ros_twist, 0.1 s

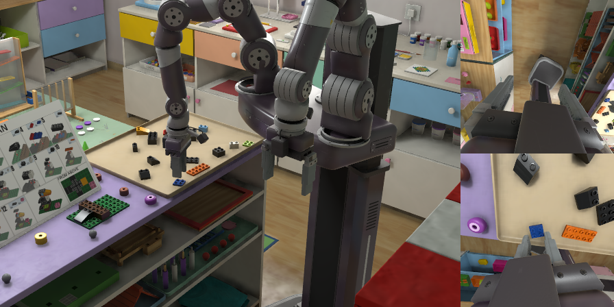R 258 -313 811, -1 1 -100, -76 -65 0, 30. L 302 281 1075, 0 0 -100, 30 -95 0, 94. Base. Camera 1082 1265 1777, -48 -75 -45, -85 53 1

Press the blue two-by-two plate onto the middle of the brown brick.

right_twist: {linear: {x: 0.007, y: -0.006, z: -0.051}, angular: {x: 0.00, y: 0.00, z: 0.00}}
right_gripper: {position: 0.030}
left_twist: {linear: {x: 0.000, y: 0.000, z: 0.000}, angular: {x: 0.00, y: 0.00, z: 0.00}}
left_gripper: {position: 0.094}
cmd_vel: {linear: {x: 0.000, y: 0.000}, angular: {z: 0.00}}
